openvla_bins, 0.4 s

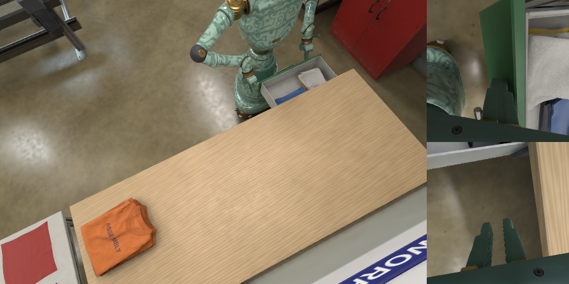R 251 -323 1531, 34 66 67, 35 58 -74, 16. L 654 -589 1705, 25 65 72, 6 73 -68, 0. Base. Camera 2189, -9 -36 -93

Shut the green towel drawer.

128 128 128 128 128 128 37 141 152 119 112 132 125 0 128 128 128
